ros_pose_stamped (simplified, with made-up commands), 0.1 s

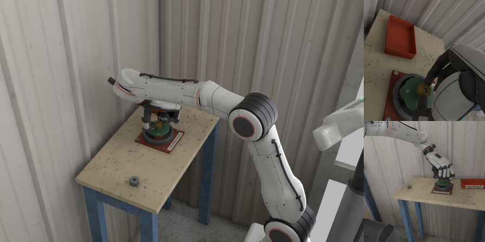R 593 -226 800, 1 1 -100, -36 -93 -1, 10, tips 24 44 153, 25 89 155, 9 61 101, -14 57 90, -30 55 81. Camera 17 874 1880, 31 -70 -65, -91 -42 2
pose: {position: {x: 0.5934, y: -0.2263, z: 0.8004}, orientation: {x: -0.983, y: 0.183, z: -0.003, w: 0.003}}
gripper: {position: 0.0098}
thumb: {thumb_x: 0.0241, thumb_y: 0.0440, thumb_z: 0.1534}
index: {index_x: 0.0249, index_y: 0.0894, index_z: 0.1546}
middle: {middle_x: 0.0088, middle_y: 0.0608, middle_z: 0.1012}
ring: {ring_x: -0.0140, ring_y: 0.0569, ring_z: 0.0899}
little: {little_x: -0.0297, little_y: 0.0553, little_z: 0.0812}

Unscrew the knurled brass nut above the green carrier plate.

pose: {position: {x: 0.5933, y: -0.2267, z: 0.8006}, orientation: {x: -0.984, y: 0.178, z: -0.004, w: 0.001}}
gripper: {position: 0.0000}
thumb: {thumb_x: 0.0268, thumb_y: 0.0643, thumb_z: 0.1445}
index: {index_x: 0.0286, index_y: 0.0713, index_z: 0.1456}
middle: {middle_x: 0.0088, middle_y: 0.0609, middle_z: 0.0966}
ring: {ring_x: -0.0140, ring_y: 0.0574, ring_z: 0.0859}
little: {little_x: -0.0290, little_y: 0.0563, little_z: 0.0783}
